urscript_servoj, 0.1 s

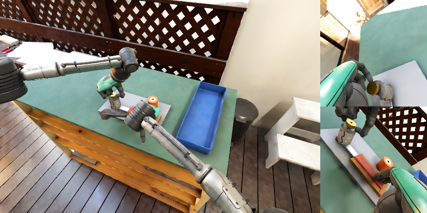R joints 69 4 -85 82 32 -64 54, 493 166 47, 1 1 -100, 87 49 1, 96, tips 15 -12 123, 21 106 124, 4 106 125, -13 107 122, -28 104 102. L joints 75 45 -77 79 55 -116 145, 517 357 81, 0 0 -100, 43 -90 0, 19, tips 17 -23 107, 17 -69 108, 6 -45 63, -10 -43 56, -22 -42 50. Torso joints 239. Base. Camera 235 -81 541, 56 38 -74, 56 -83 -1
servoj([1.2117, 0.0746, -1.4776, 1.4325, 0.5654, -1.1231, 0.9492]) # right
rq_move(0) # right
set_thumb([0.015, -0.012, 0.123]) # right
set_index([0.021, 0.106, 0.124]) # right
set_middle([0.004, 0.106, 0.125]) # right
set_ring([-0.013, 0.107, 0.122]) # right
set_little([-0.028, 0.104, 0.102]) # right
servoj([1.3090, 0.7885, -1.3369, 1.3780, 0.9520, -2.0161, 2.5247]) # left
rq_move(205) # left
set_thumb([0.017, -0.023, 0.107]) # left
set_index([0.017, -0.069, 0.108]) # left
set_middle([0.006, -0.045, 0.063]) # left
set_ring([-0.010, -0.043, 0.056]) # left
set_little([-0.022, -0.042, 0.050]) # left
set_torso([0.239])
set_base([0.000, 0.000, 0.0000])

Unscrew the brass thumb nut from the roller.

servoj([1.2114, 0.0721, -1.4775, 1.4247, 0.5753, -1.1266, 0.9437]) # right
set_middle([0.004, 0.103, 0.126]) # right
servoj([1.3106, 0.8131, -1.3502, 1.4238, 0.9302, -1.9919, 2.4711]) # left
rq_move(201) # left
set_thumb([0.017, -0.022, 0.106]) # left
set_index([0.017, -0.071, 0.108]) # left
set_middle([0.006, -0.044, 0.068]) # left
set_ring([-0.010, -0.041, 0.059]) # left
set_little([-0.022, -0.040, 0.053]) # left
